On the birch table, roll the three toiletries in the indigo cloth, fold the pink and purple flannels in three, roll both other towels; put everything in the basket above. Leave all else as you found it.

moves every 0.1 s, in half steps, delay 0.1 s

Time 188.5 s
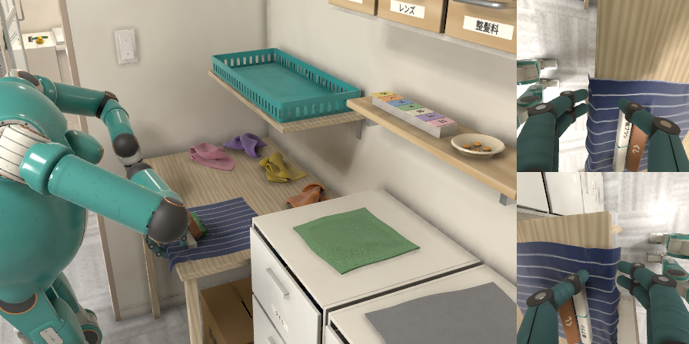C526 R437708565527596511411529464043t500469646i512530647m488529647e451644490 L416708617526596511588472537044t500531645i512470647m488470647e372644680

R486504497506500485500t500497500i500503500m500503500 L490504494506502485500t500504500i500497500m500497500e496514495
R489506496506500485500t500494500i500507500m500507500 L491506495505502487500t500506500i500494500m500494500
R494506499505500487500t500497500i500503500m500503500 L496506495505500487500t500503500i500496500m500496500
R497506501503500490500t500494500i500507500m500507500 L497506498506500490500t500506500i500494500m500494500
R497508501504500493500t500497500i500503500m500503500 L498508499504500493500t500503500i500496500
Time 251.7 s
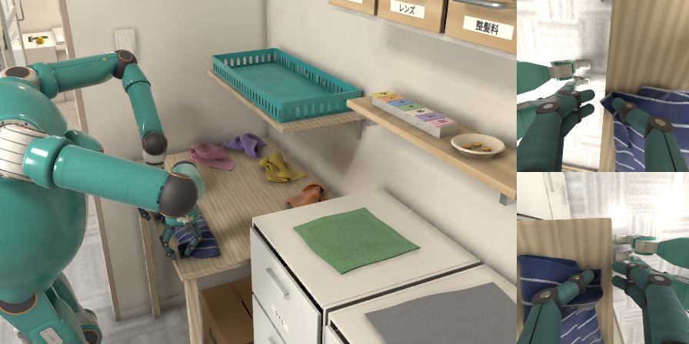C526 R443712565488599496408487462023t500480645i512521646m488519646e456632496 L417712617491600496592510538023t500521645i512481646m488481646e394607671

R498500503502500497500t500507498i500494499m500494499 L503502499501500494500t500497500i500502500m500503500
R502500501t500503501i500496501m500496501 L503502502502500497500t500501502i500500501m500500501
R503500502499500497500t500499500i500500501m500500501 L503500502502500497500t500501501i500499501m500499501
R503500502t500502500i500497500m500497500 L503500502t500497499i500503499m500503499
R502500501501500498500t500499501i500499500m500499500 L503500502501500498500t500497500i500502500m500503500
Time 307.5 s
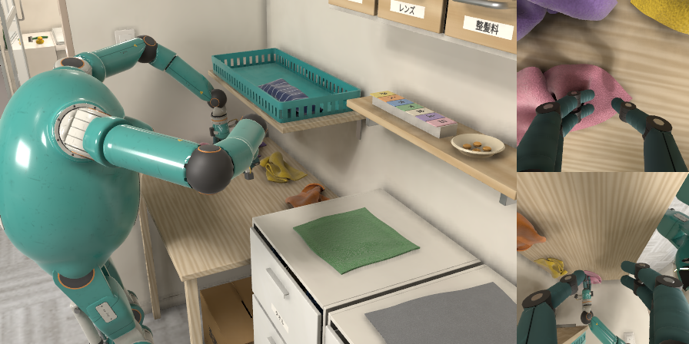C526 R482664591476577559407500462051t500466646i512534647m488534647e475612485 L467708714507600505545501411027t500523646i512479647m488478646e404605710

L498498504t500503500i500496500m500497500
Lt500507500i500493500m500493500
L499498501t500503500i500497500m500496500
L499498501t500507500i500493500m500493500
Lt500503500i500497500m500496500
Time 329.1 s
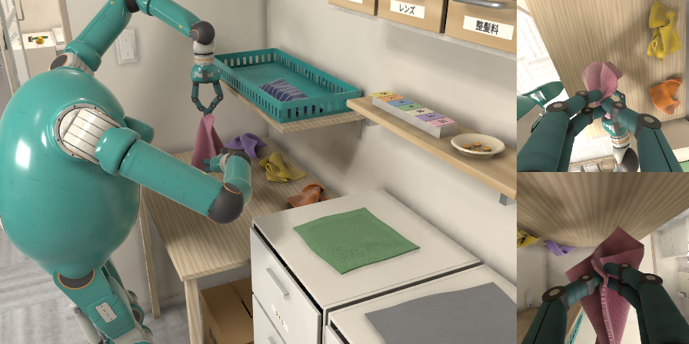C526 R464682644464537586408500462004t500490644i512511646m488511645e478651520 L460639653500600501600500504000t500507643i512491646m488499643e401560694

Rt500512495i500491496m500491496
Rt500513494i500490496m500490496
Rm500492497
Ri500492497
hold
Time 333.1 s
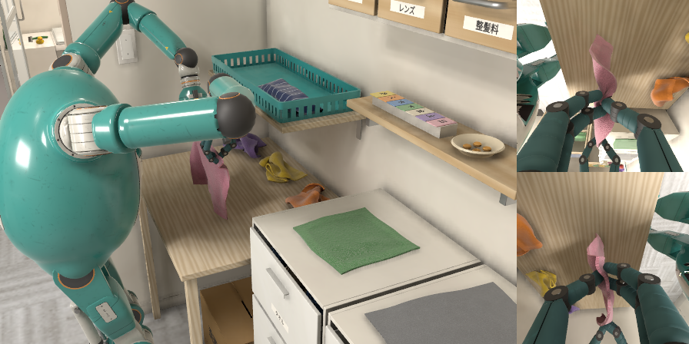C526 R470657603490596525407500463000t500494643i512509645m488507644e487595515 L454657643516591461593500537000t500507644i512491646m488499643e391572707

hold
R501500499i500491496
hold
R500500500
E497502
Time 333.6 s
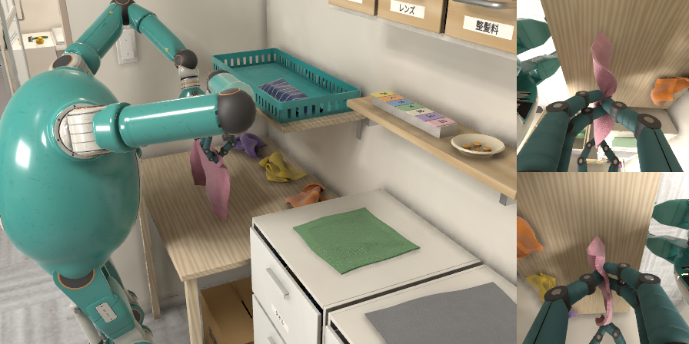C526 R470657603490597523407500462000t500494643i512508645m488507644e487594515 L454657643516591461592500538000t500507643i512491646m488499643e391572707

E479511
E452524
E427537
E419541
E433533
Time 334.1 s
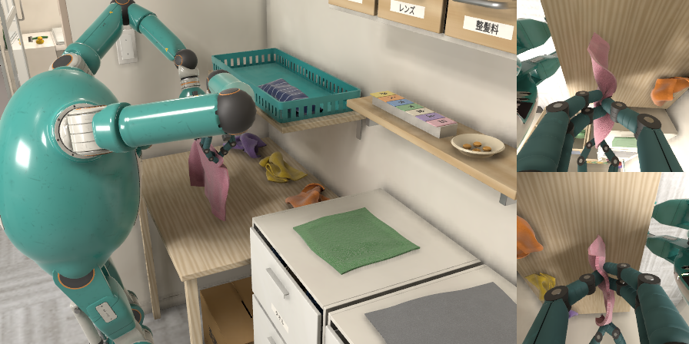C526 R470657603490597523407500462000t500494643i512508645m488507644e487594515 L454657643516591461592500538000t500507644i512491646m488499643e391572707

hold
hold
hold
hold
hold
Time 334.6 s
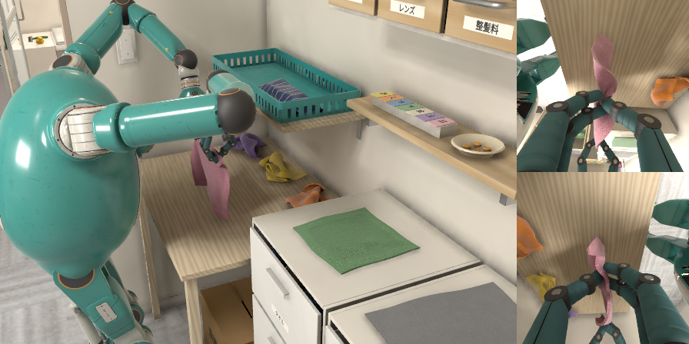C526 R470657603490597523407500462000t500494643i512508645m488507644e487594515 L454657643516591461592500538000t500507643i512491646m488499643e391572707

hold
hold
hold
hold
hold
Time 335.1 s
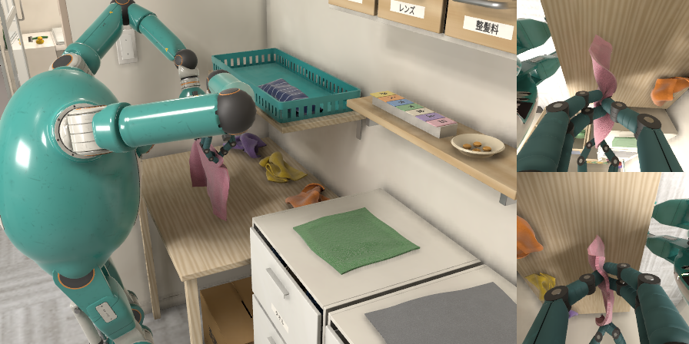C526 R470657603490597523407500462000t500494643i512508645m488507644e487594515 L454657643516591461592500538000t500507643i512491646m488499643e391572707

hold
hold
hold
hold
hold
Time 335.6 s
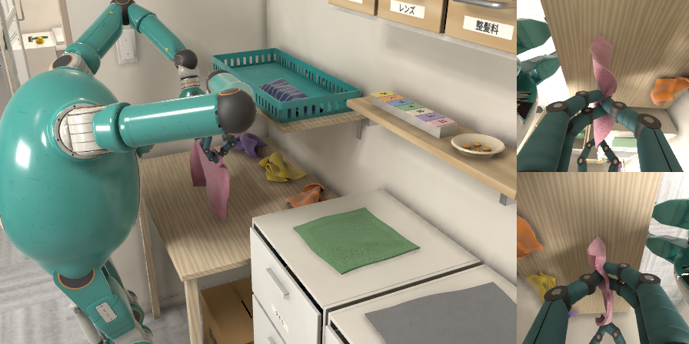C526 R470657603490597523407500462000t500494643i512508645m488507644e487594515 L454657643516591461592500538000t500507643i512491646m488499643e391572707

hold
hold
hold
hold
hold
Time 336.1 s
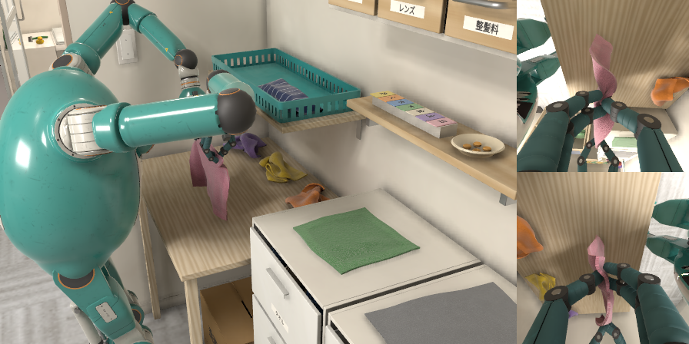C526 R470657603490597523407500462000t500494643i512508645m488507644e487594515 L454657643516591461592500538000t500507643i512491646m488499643e391572707

hold
hold
hold
hold
hold
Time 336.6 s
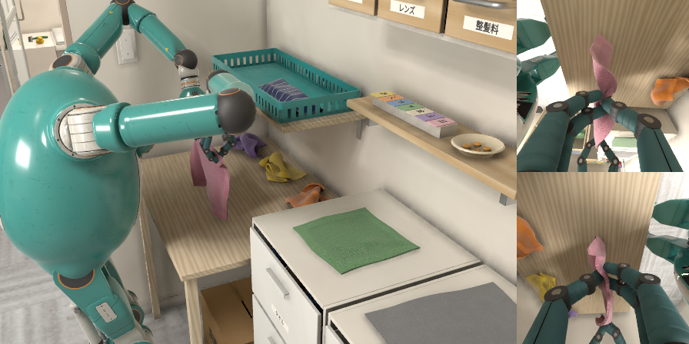C526 R470657603490597523407500462000t500494643i512508645m488507644e487594515 L454657643516591461592500538000t500507644i512491646m488499643e391572707

hold
hold
hold
R493500497499500497500 L490502498
R484498492 L481504493
R474498490496500498500 L474504490
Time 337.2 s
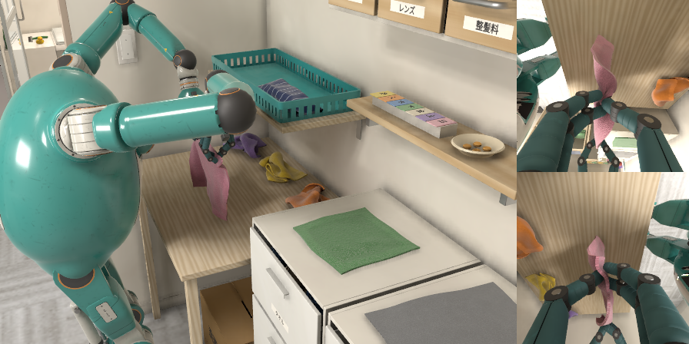C526 R468657602491597523407500462000t500494643i512508645m488507644e487594515 L452657642516591461592500538000t500507644i512491646m488499643e390572707

R470498488 L468506487
R472498489496500498500 L472510489
R480500491496500498500e497486505 L480512491
R493512497496500498500 L492520498
R504524502496500498500 L503532504
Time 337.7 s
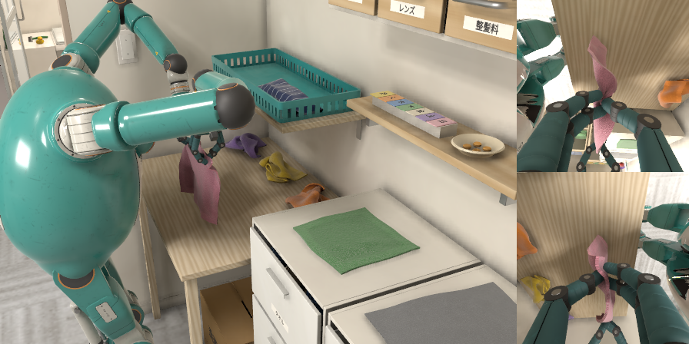C526 R462657600493598520407501462000t500494643i512508645m488507644e487591517 L446661639516591461593500538000t500507644i512491646m488499643e389571708

R509536504496500500500 L509542504500500500500
R514542507496500500500 L514546504
R519544507496500498500 L516546508
R523542508496500498500 L520544509
R530542512496500498500 L524542509
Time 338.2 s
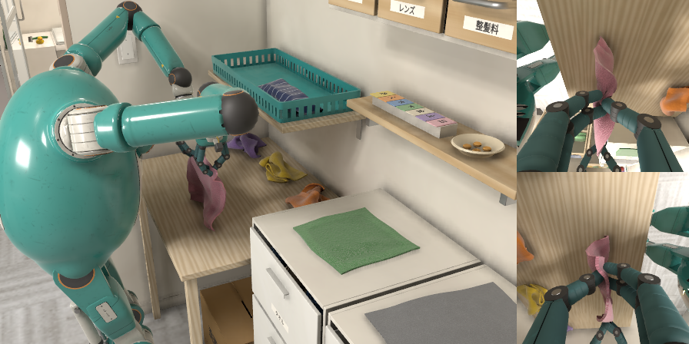C526 R467669602494599516407500462000t500494643i512508645m488507644e489598521 L450673641516591461593500538000t500507644i512491646m488499643e397577707

R533542514 L528540511e530520492
R535540514499500497500 L529538514
R533538514497500496500 L530536512
R533534514 L528534511501500498500
R532532513499500497500 L527530513502500496500
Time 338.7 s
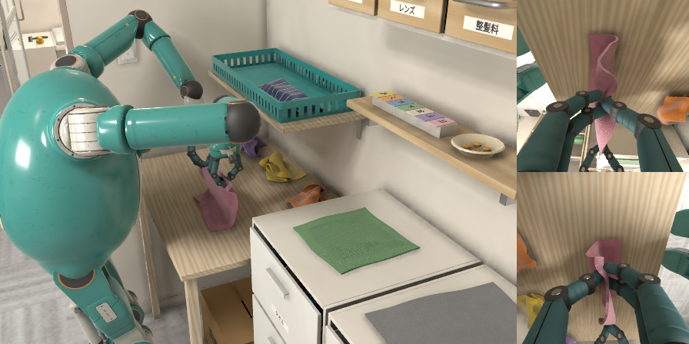C526 R476680606495599513408501462000t500494643i512508645m488507644e490605525 L458683644516591461593500538000t500507644i512491646m488499643e404584706

R530530512500500496500 L527528513502500496500
R530528512500500496500 L528528511502498496500
R530528512500502496500e501508516 L528526511
R532528513498500495500 L527524513502500496500
R532526513498500495500 L527526513502500496500
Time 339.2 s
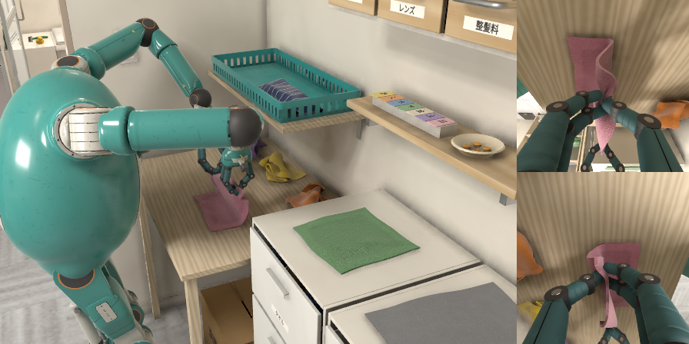C526 R484688609499599512408504462000t500494643i512508645m488507644e490608530 L465691647519591462593497538000t500507644i512491646m488499643e409591705

R532528513500500496500 L530526512502500496500
R535532514503500495500 L533528514503500495500
R540534514503500493500 L537530515502500492500
R541536515503500493500 L539532516502500492500
R541534517503500493500 L537532515503500493500
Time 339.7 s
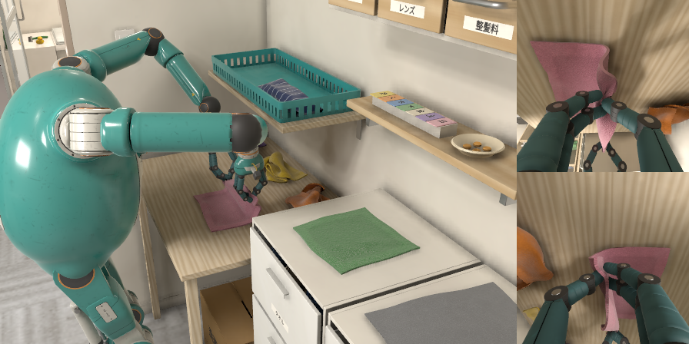C526 R495697613504599514408509462000t500494643i512508645m488507644e490614534 L475699651524590463592491537000t500507644i512491646m488499643e413599704

R531528515502500492500 L529524514503498493500
R521518508502500492500 L520516509503498493500m500504498
R510508502503500495500 L509508504
L502502501501500498500
R500500500
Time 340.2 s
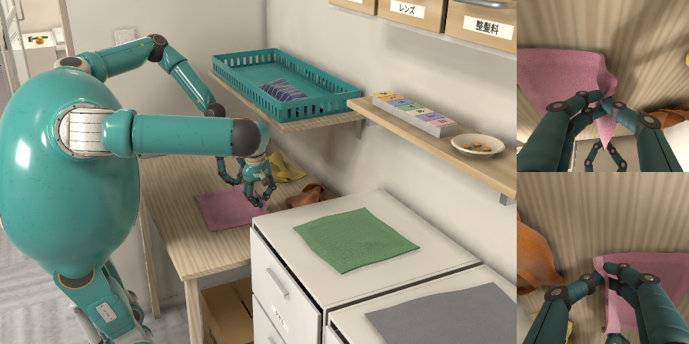C526 R500701615509598515408514462000t500494643i512508645m488507644e489617536 L480703653528590466592486538000t500507644i512491646m488499643e415602703

hold
hold
R491500496505500494500 L498502499505500494500
R481500493510500485500 L498502499510500489500
R470500488510500483500 L496500498512498488500e524458472
R467500486510498483500 L491500496510498487500
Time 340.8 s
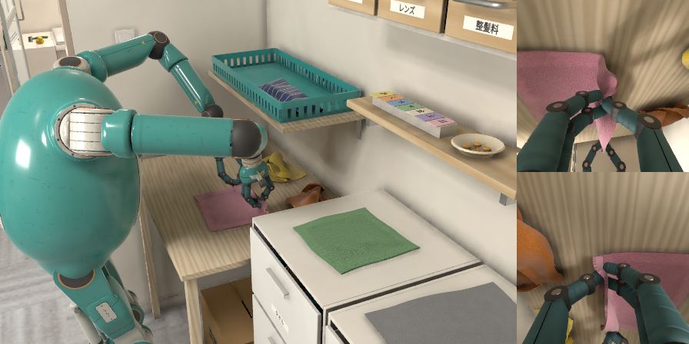C526 R498701615515597519409521463000t500494643i512508645m488507644e490617534 L480703654532590469591481537000t500507644i512491646m488499643e417598701

R468506489510498485500 L486504491508502488500e497498501
R469510490510500485500 L489506495510500489500e480530524
R470516493510500485500 L492510498510498487500e470550535
R473524492509498486500 L494512499510498485500e468558534
R475524492506498487500 L496512498510498485500e472554527
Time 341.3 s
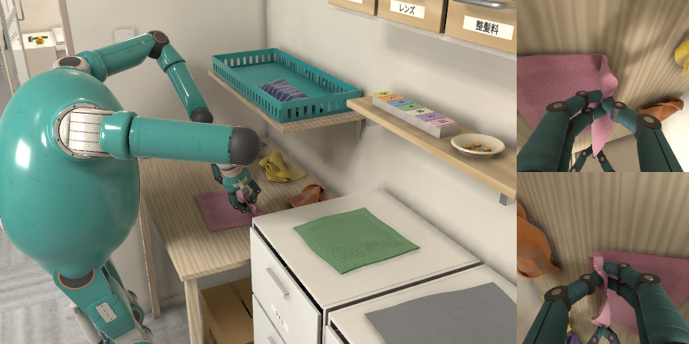C526 R489704612530591529415539466000t500494643i512508645m488507644e489622528 L477705652543588478587466535000t500507643i512491646m488499643e413604704

R477526493506498487500 L495516497509498486500
R480526495507500490500 L493518497508498488500
R485520495506500492500 L494514499506498487500
R493512497 L496506498503500493500
hold
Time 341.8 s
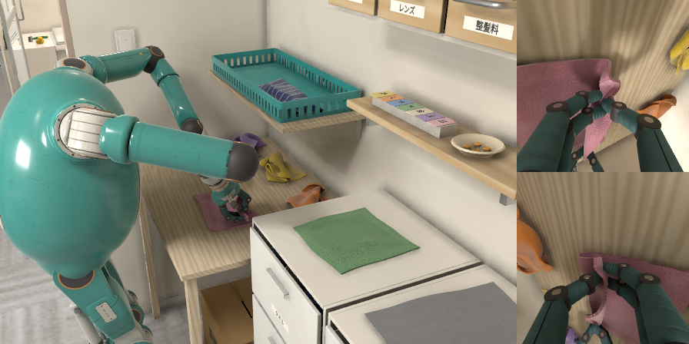C526 R484710610539586534419549467000t500494643i512508645m488507644e488630527 L476709652553583485582453534000t500507643i512491646m488499643e409615708

hold
R500500500500500500500 L500502500
hold
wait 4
L500500500499500502500t500491496i500510496m500502499
L500498500498500504500t500499499i500503498m500495501
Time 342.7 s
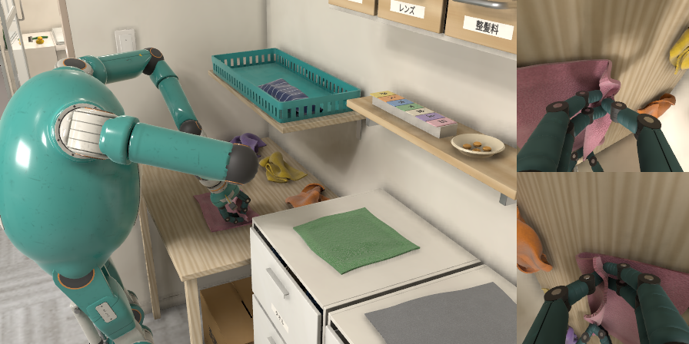C526 R484710610539586534419550467000t500494643i512508645m488507644e487630527 L476709652553583485582453533000t500507643i512491646m488499643e409614707

L498498499498500504500t500506501i500497500m500489503
L498498499t500511502i500492500m500485503
L498496499498500504500i500494501m500490503
L497496501t500512501i500490500m500489501
L497494501498500504500t500505501i500495501m500495501
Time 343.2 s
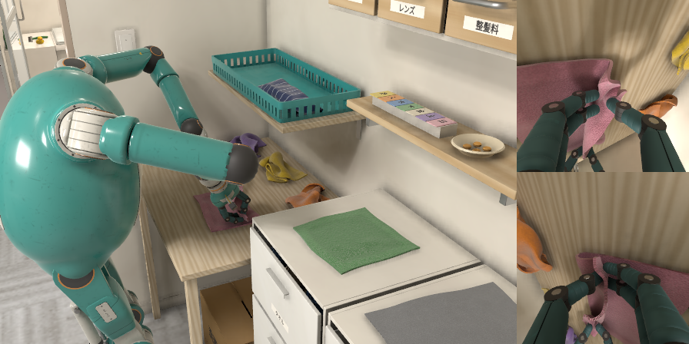C526 R484710610539586534419550467000t500494643i512508645m488507644e487630527 L475708651551585484583456534014t500516645i512485646m488486646e409612707

L496488500493500510500t500506500i500493500m500492500
L495476502489502515500i500496500m500495500
L494464504489502515500t500505500i500494500m500494500e511428485
L492456503488502516500t500503500i500497500
L492456503489502515500t500505500i500495500m500495500e512420475
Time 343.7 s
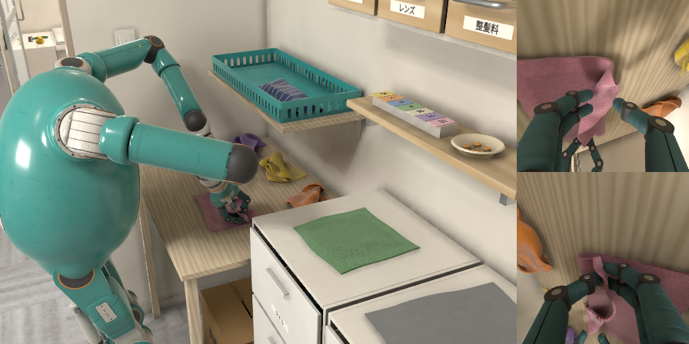C526 R484710610539585534420550467000t500494643i512508645m488507644e487629527 L473702652541588477588468536030t500524646i512477647m488477647e412597704

L494460504489502515500m500496500e507436481
L496466505489500515500t500505500i500494500m500494500e498458490
R500500500 L498474504489500515500i500496500m500496500e483496512
L497480501490502511500
L494494499
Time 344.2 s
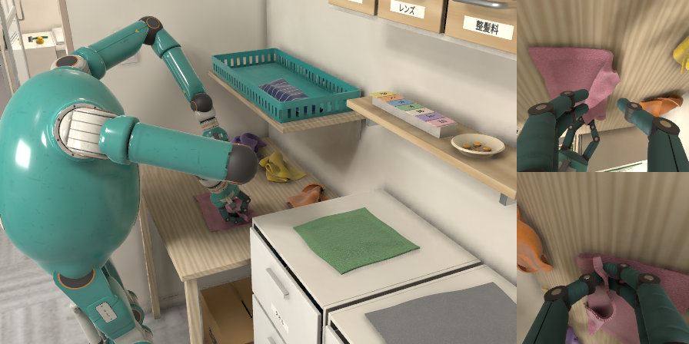C526 R484710610539585534420550467000t500494643i512508645m488507644e487629527 L473692653531590468591482538042t500530646i512471647m488471647e411588703

Lt500501500
hold
L500502500499500502500
hold
L500500500
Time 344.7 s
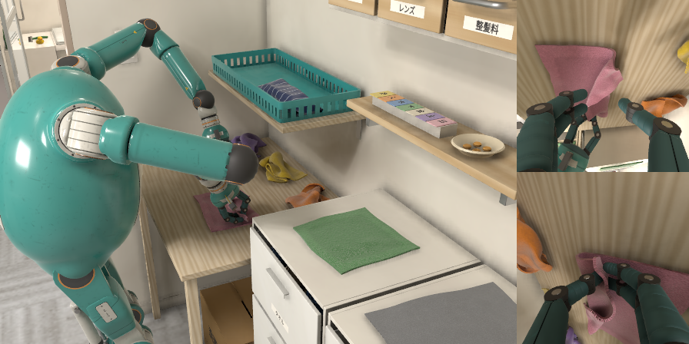C526 R484710610539586534419550467000t500494643i512508645m488507644e487630527 L472692653528590466592486538044t500531646i512470647m488470647e409590705

hold
R501496498499500502500 L498498499498500499500
R501488498495500506500 L498498499494500499500
R503476499492500512500 L496494500489502499500i500499500m500499500
R504464497491500514500 L494490499488502501500
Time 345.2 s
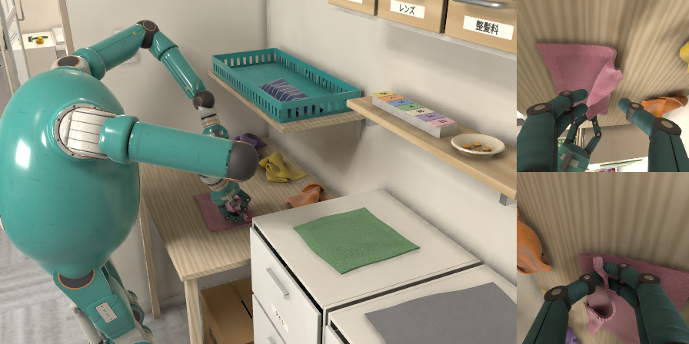C526 R484707610535588532417545466000t500494643i512508645m488507644e488626527 L471691653528588461592487538044t500531646i512470647m488470647e406593707

R503456493491502514500 L495488497488500501500
R503454493492502512500 L495488496489502499500
R503452493492500512500e504448500 L493490497488502501500
R501452494490500511500 L493492497487500500500
R501452494489502508500 L495492497487500498500
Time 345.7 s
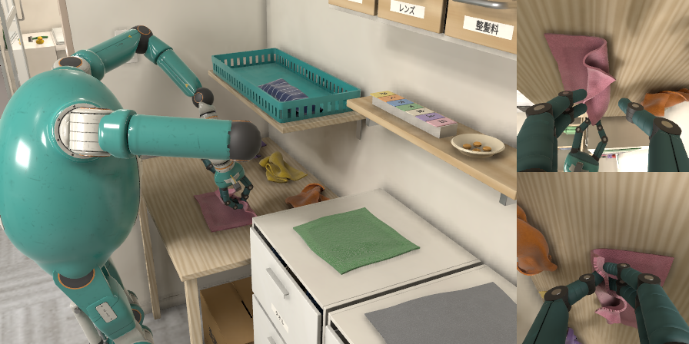C526 R484695608525594524413532463000t500494643i512508645m488507644e490612527 L470688651527583452592492538045t500531646i512469647m488470647e400598712

R500452491489502508500 L495494497487500498500
R501448489489502508500 L495492496487500500500
R499446488488502506500 L495492496487502500500
R498444490488502506500 L496492494487502500500
R497442492489502508500 L496494494487500498500
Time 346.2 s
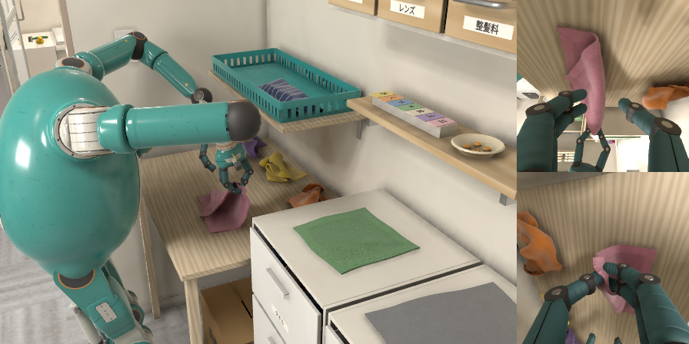C526 R484680605519597514410523462000t500494643i512508645m488507644e489601527 L468686650527577441592497538045t500531646i512469647m488470647e395603715

R498442490489502508500 L494494493487500498500
R498442490488502507500 L495494491487500500500
R498438490488502507500 L495494491487500498500
R498430490490502506500 L496494489486500496500
R498424490490500506500 L496494485486500496500
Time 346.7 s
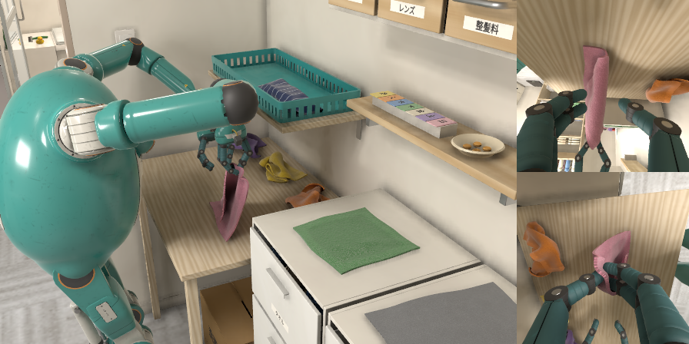C526 R483665602512599504408513462000t500494643i512508645m488507644e488593527 L467684648528569434592500538045t500531646i512469647m488470647e392608716

R498418490490500506500e488452501 L495494482487500494500
R498418490490500506500e488452503 L495494482486500493500
R497424492490500506500e488460506 L496494485485500495500
R498438495490502506500 L497496488487500494500
R500454496489502504500 L498498490487500494500
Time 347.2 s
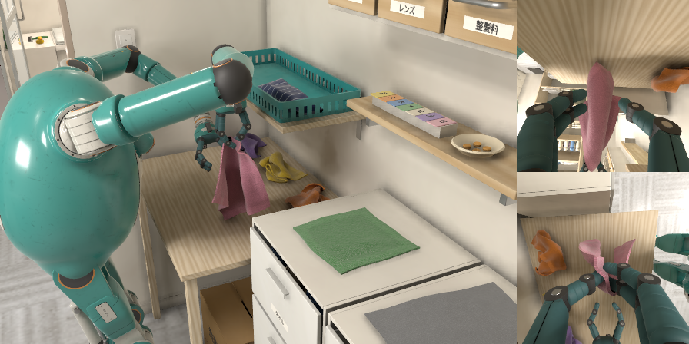C526 R482642599506600495408503462000t500494643i512508645m488507644e485580527 L466682643531558424593500538045t500531646i512469647m488470647e388616718

R499474497491500505500 L499500493489500495500
hold
L500500500498500499500
L500500500
hold
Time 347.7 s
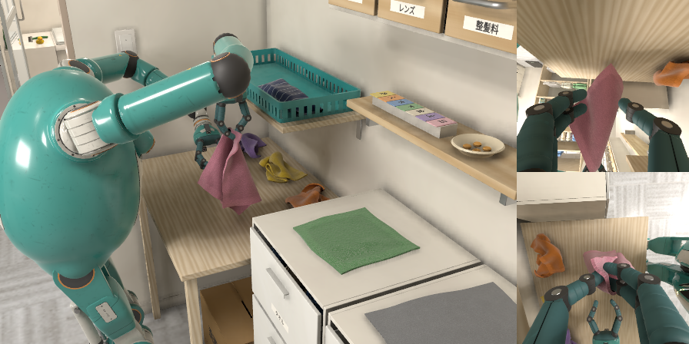C526 R482639599504599491408500462000t500494643i512508645m488507644e485579529 L466682642532553422592500538045t500531646i512469647m488470647e386619718

hold
hold
hold
hold
hold
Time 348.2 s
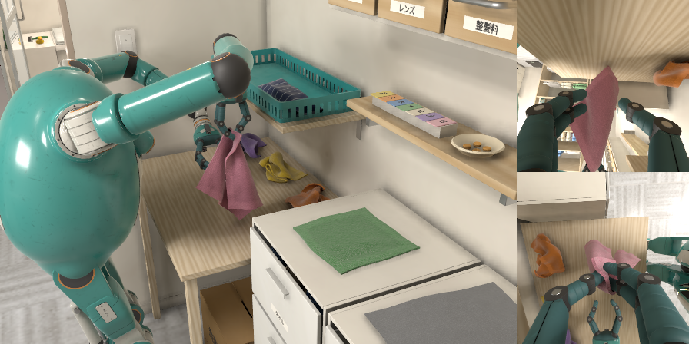C526 R482639599504599491408500462000t500494643i512508645m488507644e485579529 L466682642532553422592500538045t500531646i512469647m488470647e386619718

hold
hold
hold
hold
hold
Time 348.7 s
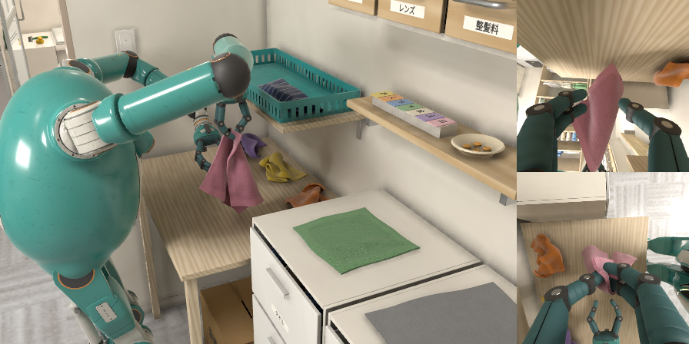C526 R482639599504599491408500462000t500494643i512508645m488507644e485579529 L466682642532553422593500538045t500531646i512469647m488470647e386619718

hold
hold
hold
hold
hold
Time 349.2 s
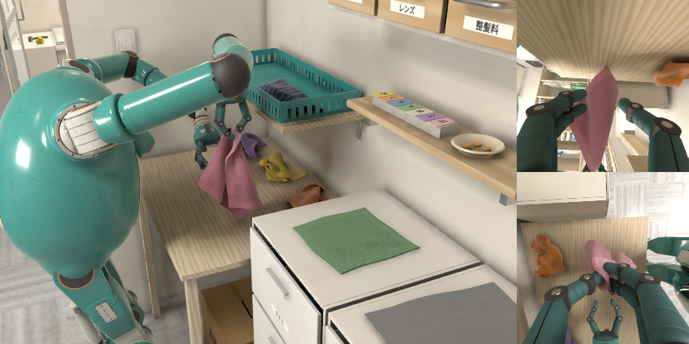C526 R482639599504599491408500462000t500494643i512508645m488507644e485579529 L466682642532553422593500538045t500531646i512469647m488470647e386619718

hold
hold
hold
hold
hold
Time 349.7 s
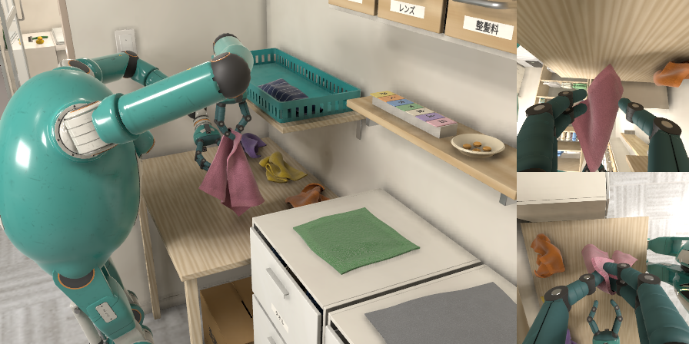C526 R482639599504599491408500462000t500494643i512508645m488507644e485579529 L466682642532553422593500538045t500531646i512469647m488470647e386619718

hold
hold
hold
hold
hold
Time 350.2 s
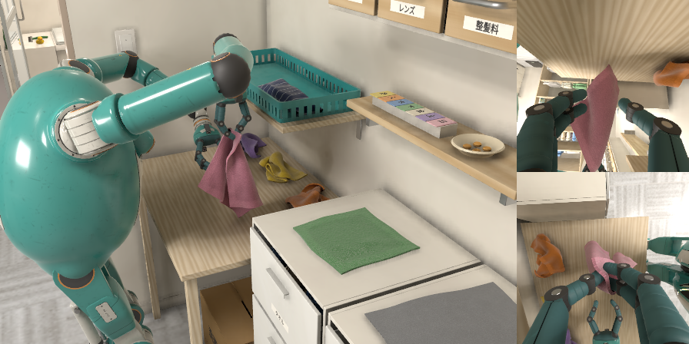C526 R482639599504599491408500462000t500494643i512508645m488507644e485579529 L466682642532553422593500538045t500531646i512469647m488470647e386619718

hold
hold
hold
hold
hold
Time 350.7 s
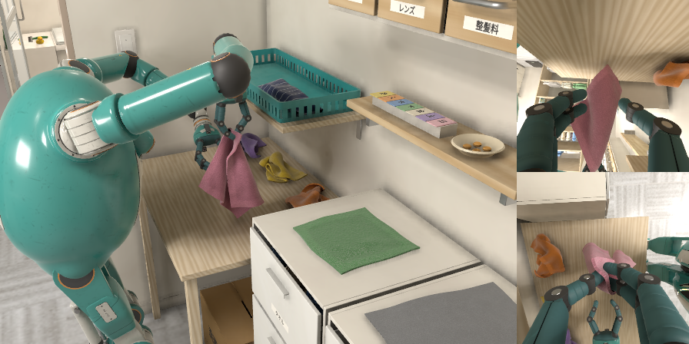C526 R482639599504599491408500462000t500494643i512508645m488507644e485579529 L466682642532553422593500538045t500531646i512469647m488470647e386619718

hold
hold
R500500500501510498500
R500500500501522498500 L500498500
R500500500501526498500 L501496498
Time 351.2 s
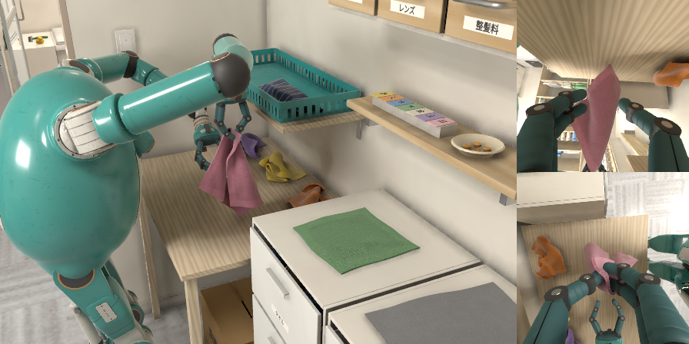C526 R482639599504599491405501469000t500494643i512508645m488507644e484579529 L466682642532553422592500538045t500531646i512469647m488470647e386619718

R500500500503526499500 L499496497
R500500500503526499500 L500496496
R501500498501526498500 L502496496498500499500
R501500498501526498500 L502494496
R500500500503526499500e496492498 L500494496
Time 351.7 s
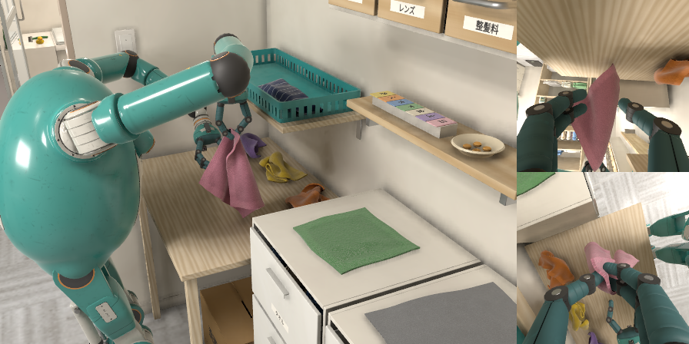C526 R482639598503600491400503494000t500494642i512508645m488507644e484578528 L466680641532552421593500538045t500531646i512469647m488470647e386619718

R500500500503526499500 L501492494
R500498500501526498500 L501492494
R500500500501526498500 L501492494
R502500501503524499500 L501492494
R500500500503524499500m500492497 L501490494497500501500
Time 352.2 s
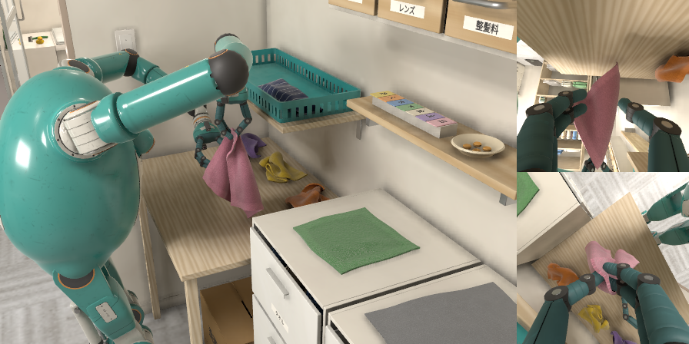C526 R482639599502600493402503519000t500494642i512508645m488507644e484577528 L466678639533552421592500538045t500531646i512469647m488470647e387617718

R500500500501526498500 L501490494
R500500500501526498500 L501490494
R500500500503526499500 L501490494
R500500500503526499500e495490497 L501492494
R500498500501526498500 L501492494
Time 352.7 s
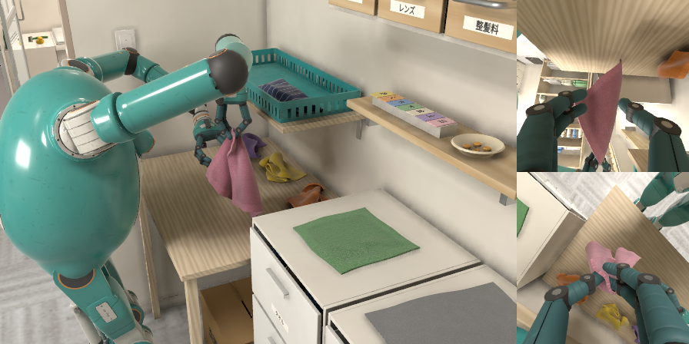C526 R482639598502600494409504541000t500494642i512508645m488507645e483577527 L467676638532551421593500538045t500531646i512469647m488470647e387616718

R500498500501526498500 L501490494
R500502500503526499500 L501494494498500499500
R500500500503524499500 L501492494
R500500500501524498500 L501492494
R500500500501526498500 L502492496
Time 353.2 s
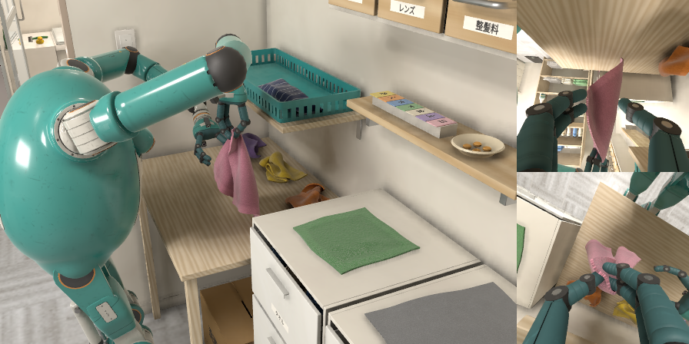C526 R482639599502600495423504564000t500494642i512508645m488507645e483575527 L467673636533551420593500538045t500531646i512469647m488470647e388615717

R500500500503526499500 L502494496
R500500500503526499500
R500500500501526498500 L499498497498500499500
R500498500501526498500 L499498497
R500500500501524498500e496490498 L500498500
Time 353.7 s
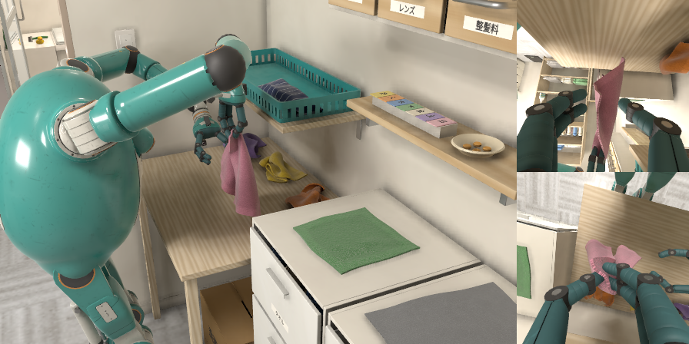C526 R482639599502600496441504581000t500495642i512507645m488507645e482574526 L467672635533550420592500538045t500531646i512469647m488470647e388615717

R500500500501514498500 L500498500
R500500500
hold
hold
hold
